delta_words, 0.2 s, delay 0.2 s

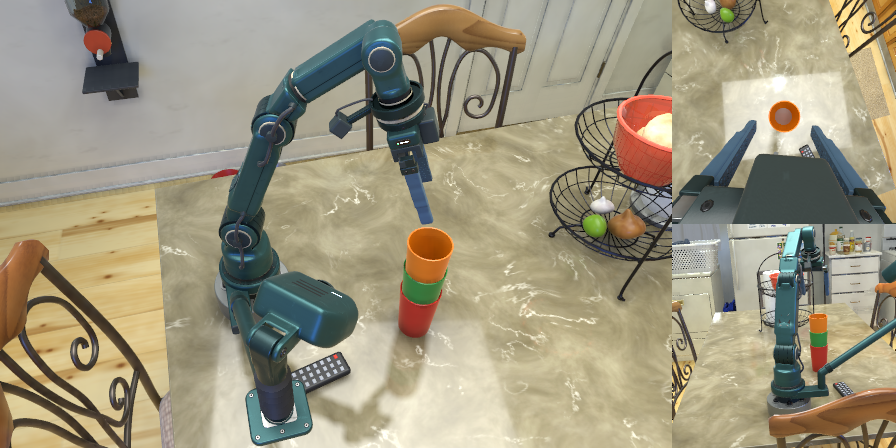R 136 506 558, 34 94 -4, -12 0 -99, 80. Camera 1633, 1 71 70, 100 -1 0

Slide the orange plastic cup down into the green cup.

done
